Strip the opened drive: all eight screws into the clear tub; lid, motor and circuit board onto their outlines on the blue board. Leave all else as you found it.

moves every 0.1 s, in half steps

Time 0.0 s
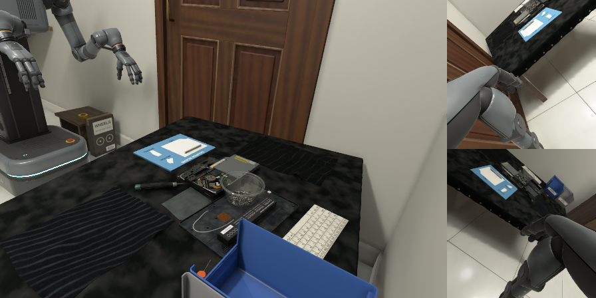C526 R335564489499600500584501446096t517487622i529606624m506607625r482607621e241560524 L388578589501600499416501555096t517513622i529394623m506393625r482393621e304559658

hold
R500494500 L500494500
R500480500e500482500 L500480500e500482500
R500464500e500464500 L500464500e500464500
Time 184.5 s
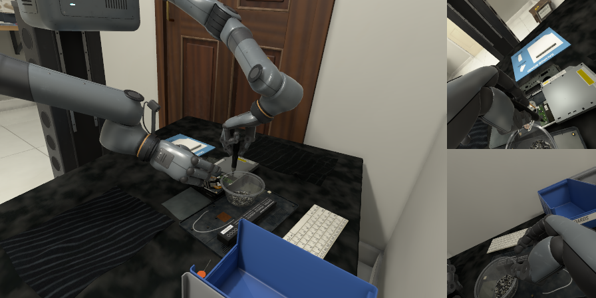C526 R502582388572550548556500417008t517529623i525564625m506544575r487540567e386512355 L520585420497600498585502448008t516466623i525442624m506442624r486457556e505504478

L500504503500522497500
hold
L500502500
hold
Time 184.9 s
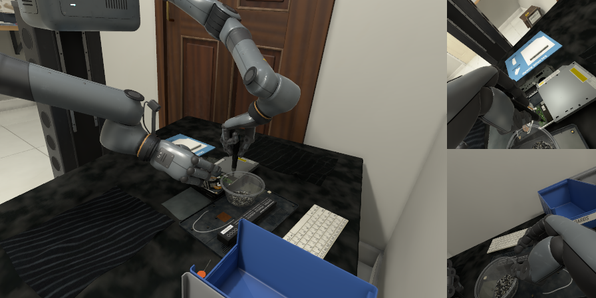C526 R502582388572550548556500417008t517529623i525564625m506544575r487540567e386512355 L520586420498600499582501443008t516466623i525442624m506442624r486457556e505504476

L499500499
hold
hold
hold
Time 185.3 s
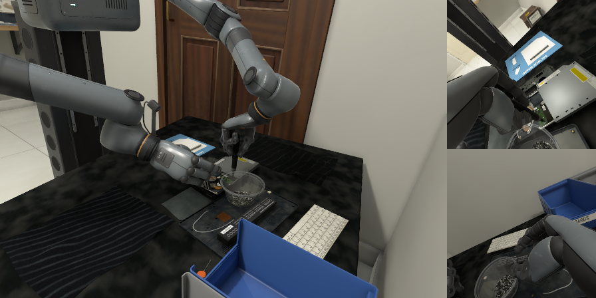C526 R502582388572550548556500417008t517529623i525564625m506544575r487540567e386512355 L520586420498600499582501443008t516466623i525442624m506442624r486457556e505504476

L501498499
L500494497
L499498499
L500504500
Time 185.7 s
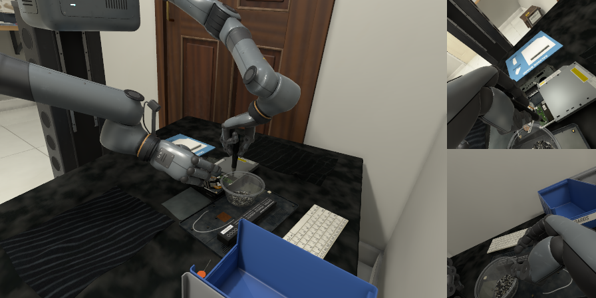C526 R502582388572550548556500417008t517529623i525564625m506544575r487540567e386512355 L520586420498600499582501443008t516466623i525442624m506442624r486457556e505503476

hold
hold
hold
hold
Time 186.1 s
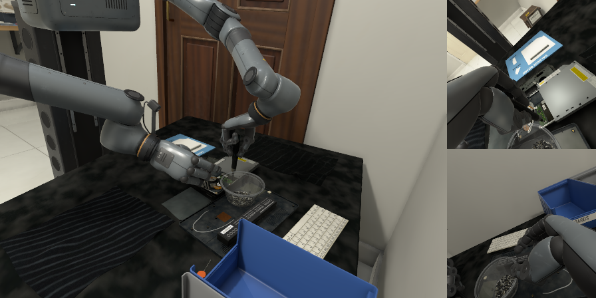C526 R502582388572550548556500417008t517529623i525564625m506544575r487540567e386512355 L520586420498600499582501443008t516466623i525442624m506442624r486457556e504504476

hold
hold
hold
L501498501
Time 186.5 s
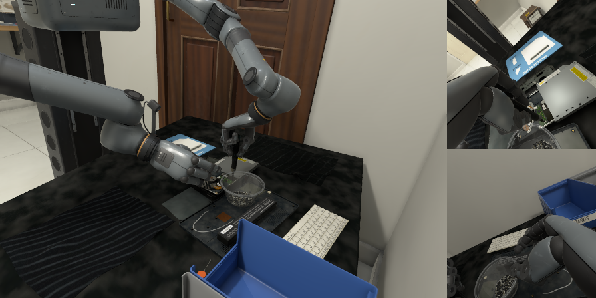C526 R502582388572550548556500417008t517529623i525564625m506544575r487540567e386512355 L520586420498600499582501443008t516466623i525442624m506442624r486457556e504504476

L501494501
L501498501
L500504500
hold
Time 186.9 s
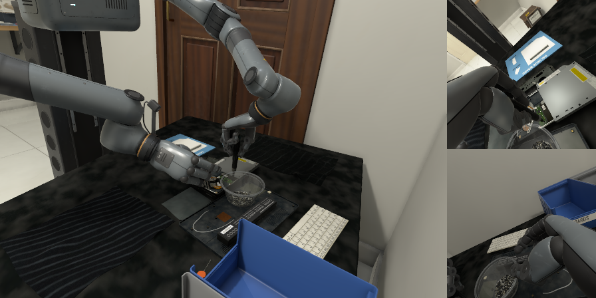C526 R502582388572550548556500417008t517529623i525564625m506544575r487540567e386512355 L520586420498600499582501443008t516466623i525442624m506442624r486457556e505504476

hold
hold
hold
hold
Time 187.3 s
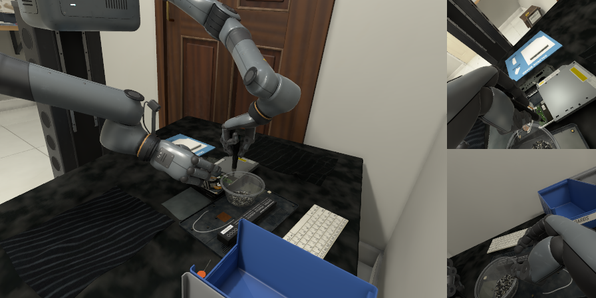C526 R502582388572550548556500417008t517529623i525564625m506544575r487540567e386512355 L520586420498600499582501443008t516466623i525442624m506442624r486457556e505504476

hold
L499498501
L499494501
L499498501
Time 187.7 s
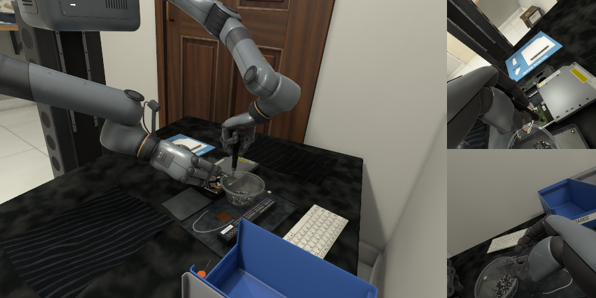C526 R502582388572550548556500417008t517529623i525564625m506544575r487540567e386513355 L520585420498600499582501443008t516466623i525442624m506442624r486457556e505504476

L500504500
hold
hold
hold
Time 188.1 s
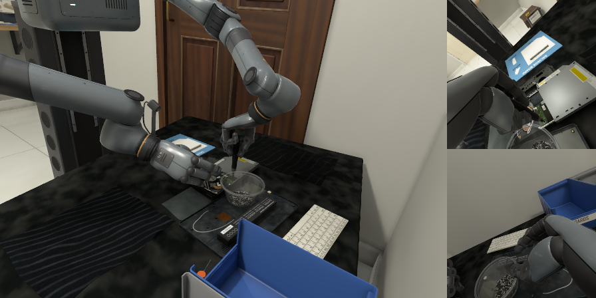C526 R502582388572550548556500417008t517529623i525564625m506544575r487540567e386512355 L520586420498600499582501443008t516466623i525442624m506442624r486457556e505504476

hold
hold
hold
hold
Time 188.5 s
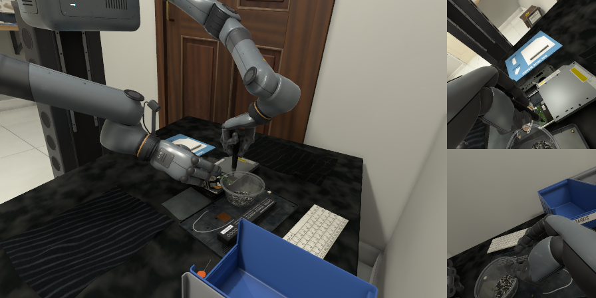C526 R502582388572550548556500417008t517529623i525564625m506544575r487540567e386512355 L520586420498600499582501443008t516466623i525442624m506442624r486457556e505504476

hold
L500502500
L500504500
L500504500
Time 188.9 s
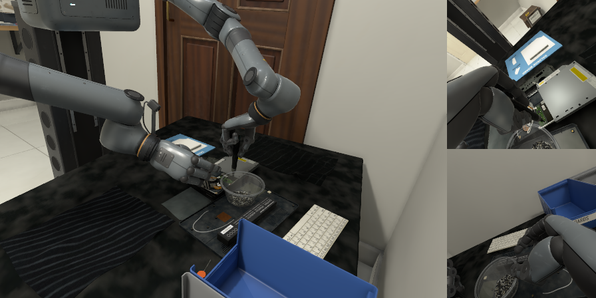C526 R502582388572550548556500417008t517529623i525564625m506544575r487540567e386512355 L520586420498600499582501443008t516466623i525442624m506442624r486457556e505504476

hold
L500504500
hold
L500504500500498500500
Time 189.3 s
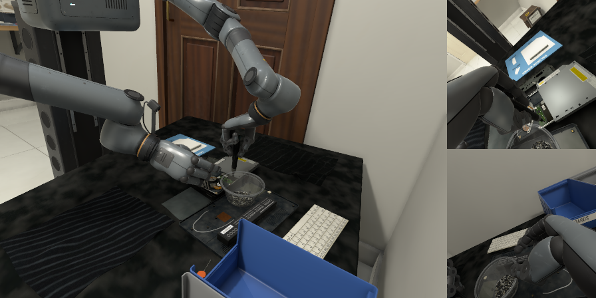C526 R502582388572550548556500417008t517529623i525564625m506544575r487540567e386513355 L520586420498600499582501443008t516466623i525442624m506442624r486457556e504504476

L499504501500482500500
L499504501500458500500
R500500500 L499502501500428500500
L497502503500404500500e521510588
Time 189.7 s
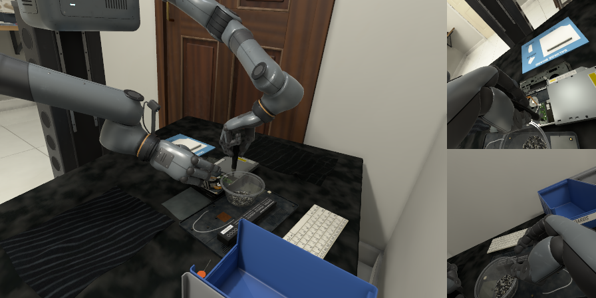C526 R502582388572550548556500417008t517529623i525564625m506544575r487540567e386513355 L519586420499600498598501479008t516466623i524442624m506442624r486457556e506505482

L496502501500392500500
L494502500500390500500
L496502499500390500500
L494500497500392500500e494504609
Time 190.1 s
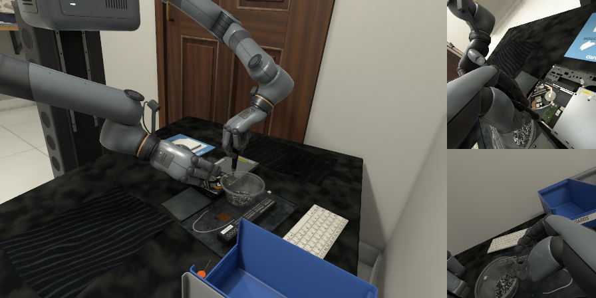C526 R502582388572550548556500417008t517529623i525564625m506544575r487540567e386512355 L518586419501600498582500558008t516466623i524442624m506442624r486457556e508508506

L494502497500396500500
L493502496499400499500e477512584
L496502496499406499500e461534568
L500500497497412500500
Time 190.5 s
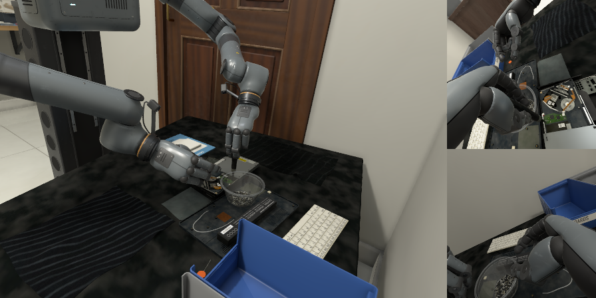C526 R502582388572550548556500417008t517529623i525564625m506544575r487540567e386513355 L518586419503600500523500597008t516466623i525442624m506442624r486457556e504511523

L503500500497410500500e434564539
L504502501499406499500
L501502501500398497500
L500502500500394497500
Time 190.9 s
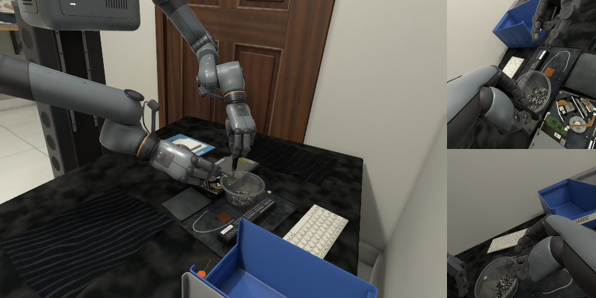C526 R502582388572550548556500417008t517529623i525564625m506544575r487540567e386512355 L518585418502600501453500588008t516466623i524442624m506442624r486457556e488526528

L499502499500390497500
L500502497501388496500
L499502499501388496500
L499504499503390497500e447530400
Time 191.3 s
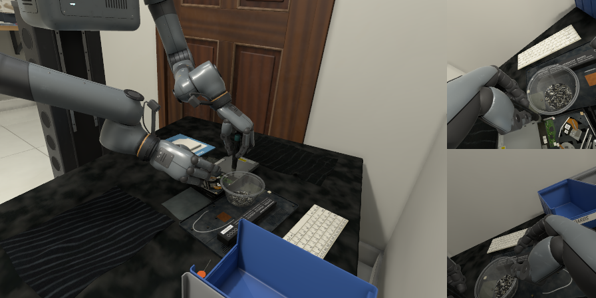C526 R502582388572550548556500417008t517529623i525564625m506544575r487540567e386512355 L519585418501600502403500526008t516466623i524442624m506442624r486457556e468541513

L499504499501390499500e488506401
L499504499503390497500e508492401
L500498500503410497500
L503492500501440499500
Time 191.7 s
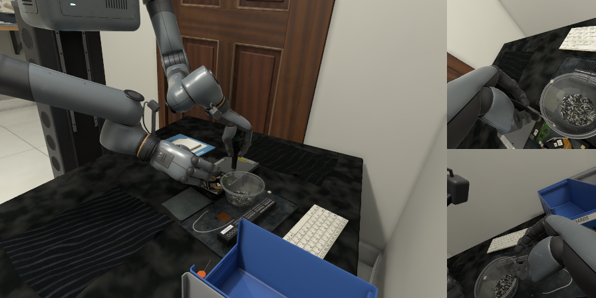C526 R502582388572550548556500417008t517529623i525564625m506544575r487540567e386512355 L519585418500600502410501457008t516466623i525442624m506442624r486457556e466541493

L503490500501502501500
L501494501501568504500e523502571
L500498503501604504500
L501498501500612506500
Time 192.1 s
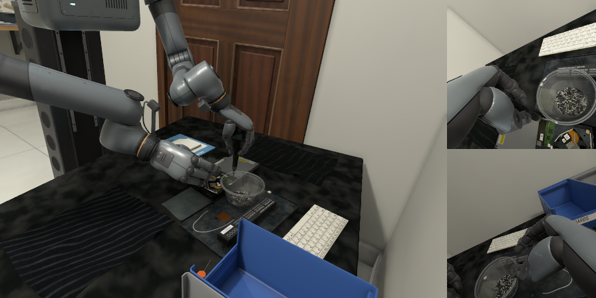C526 R502582388572550548556500417008t517529623i525564625m506544575r487540567e386512355 L519584418499600504400499505008t516466623i524442624m506442624r486457556e470540502

L501498499497612506500
L500498497497614506500
L499498501496614504500
L500496503494614503500e581428569
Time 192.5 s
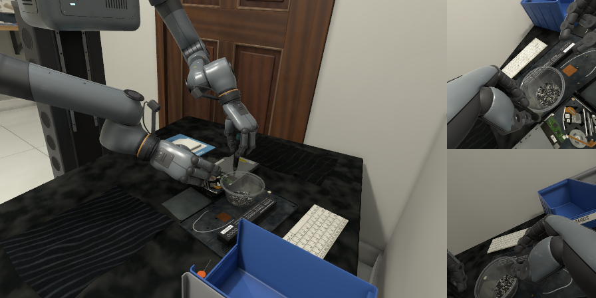C526 R502582388572550548556500417008t517529623i525564625m506544575r487540567e386512355 L519584418500600504437497578008t516466623i525442624m506442624r486457556e481533522

L503496503494610506500
L506496503494602506500
L501496499494596506500
L496496496496596504500
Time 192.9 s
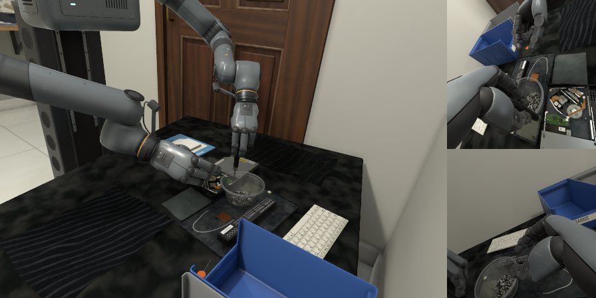C526 R502582388572550548556500417008t517529623i525564625m506544575r487540567e386512355 L519584418500600502509498600008t516466623i525442624m506442624r486457556e499515526

L494496494496596504500
L496498499496596504500
L497498503494600506500
L500498503494604506500
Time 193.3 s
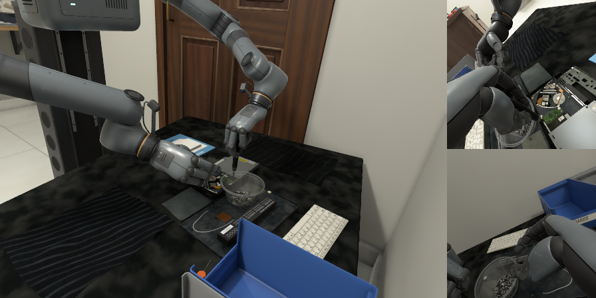C526 R502582388572550548556500417008t517529623i525564625m506544575r487540567e386512355 L519585419499600500573501568008t516466623i525442624m506442624r486457556e507508513

L503498503496608504500
L503498503496612504500
L501498501497614503500
L500500500497612500500e488474387
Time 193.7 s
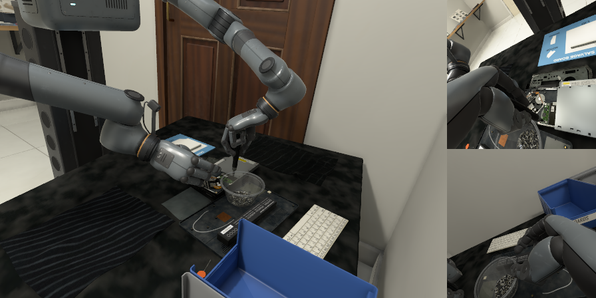C526 R502582388572550548556500417008t517529623i525564625m506544575r487540567e386512355 L520585420497600499600503492008t516466623i525442624m506442624r486457556e508507490

L499500501496608499500
L499500501497580497500
L497502500499548499500
L500504503499522499500
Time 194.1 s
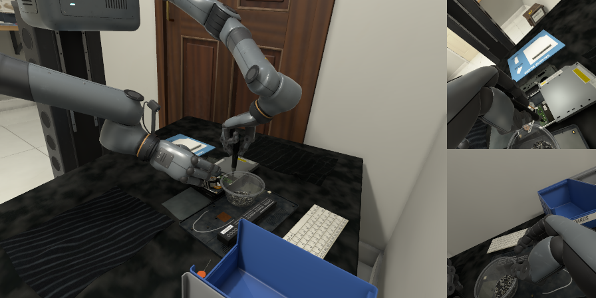C526 R502582388572550548556500417008t517529623i525564625m506544575r487540567e386512355 L520586420497600498583502444008t516466623i525442624m506442624r486457556e505504477

R501500501
L500502500
L499502499501500499500
R499500499 L499500499
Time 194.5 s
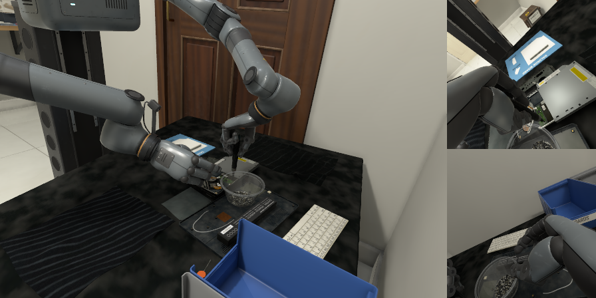C526 R502582388572550548556500417008t517529623i525564625m506544575r487540567e386512355 L520586420498600499582501443008t516466623i525442624m506442624r486457556e505504476

hold
hold
hold
hold
hold
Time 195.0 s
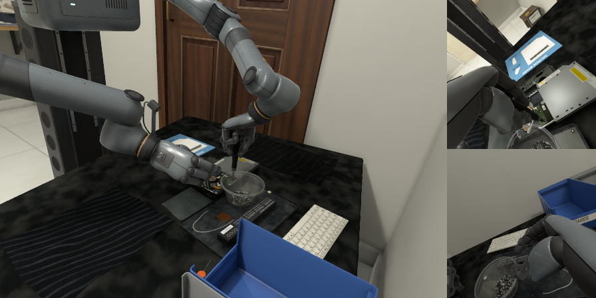C526 R502582388572550548556500417008t517529623i525564625m506544575r487540567e386512355 L520586420498600499582501443008t516466623i525442624m506442624r486457556e505504476

L500496500
L500494500
L500498500
L500504500
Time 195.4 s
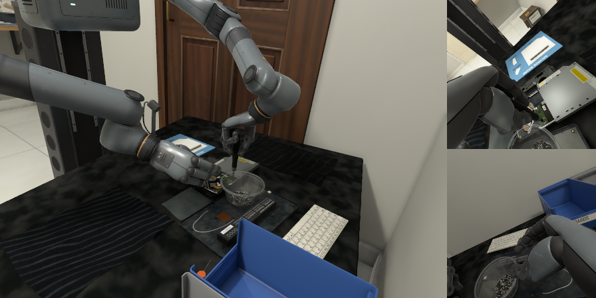C526 R502582388572550548556500417008t517529623i525564625m506544575r487540567e386512355 L520585420498600499582501443008t516466623i525442624m506442624r486457556e505504477

hold
hold
L500500500
hold
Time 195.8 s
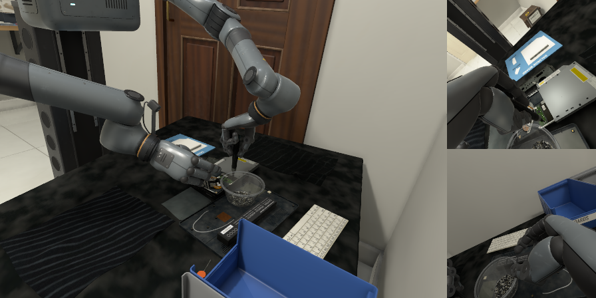C526 R502582388572550548556500417008t517529623i525564625m506544575r487540567e386512355 L520586420498600499582501443008t516466623i525442624m506442624r486457556e505504476

hold
hold
hold
hold
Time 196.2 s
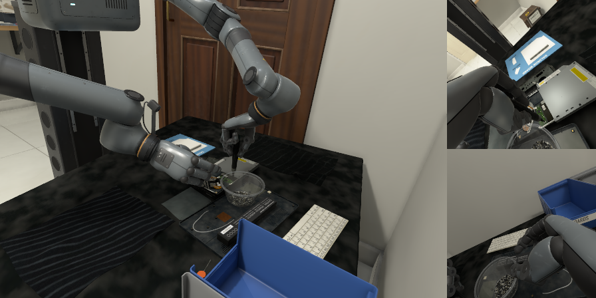C526 R502582388572550548556500417008t517529623i525564625m506544575r487540567e386512355 L520586420498600499582501443008t516466623i525442624m506442624r486457556e505504476

hold
L500502500
L499504501
L499504501
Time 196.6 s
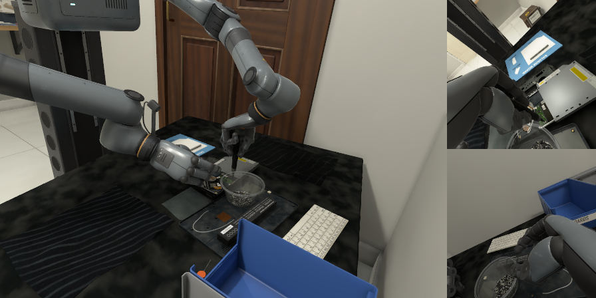C526 R502582388572550548556500417008t517529623i525564625m506544575r487540567e386512355 L520586420498600499582501443008t516466623i525442624m506442624r486457556e504504476

hold
R500500500
hold
L500504500500498500500
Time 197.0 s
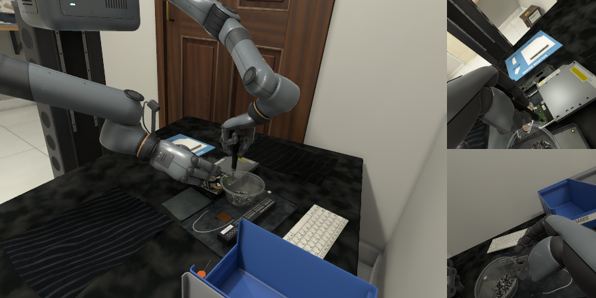C526 R502582388572550548556500417008t517529623i525564625m506544575r487540567e386512355 L519586420498600499582501443008t516466623i524442624m506442624r486457556e504504476

L500504500500482500500
L499502501500458500500
L499502504500428500500e519506558
L497502503500404500500
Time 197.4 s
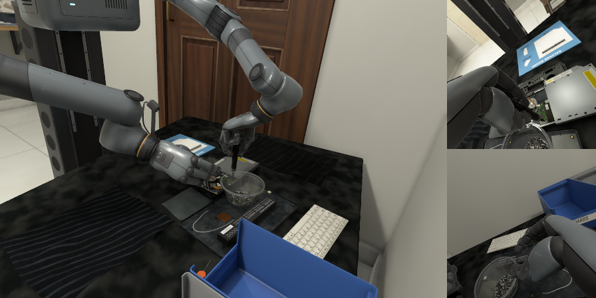C526 R502582388572550548556500417008t517529623i525564625m506544575r487540567e386512355 L519586420499600498596500471008t516466623i524442624m506442624r486457556e507505483

L496502501500394500500
L496502501500392500500e509512613
L496500499500390500500
L494500497500390500500
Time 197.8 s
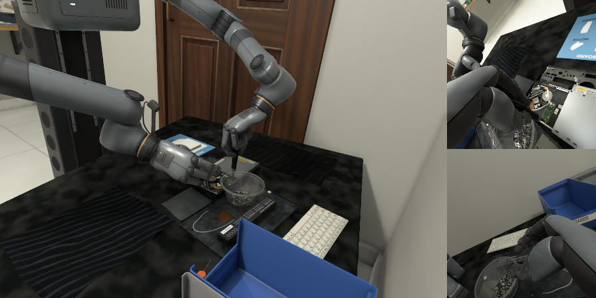C526 R502582388572550548556500417008t517529623i525564625m506544575r487540567e386512355 L518586420501600498588500548008t516466623i525442624m506442624r486457556e509507506

L496500496499394499500
L494500494499400499500e475512582
L496500496497406500500e461532568
L500500497497410500500
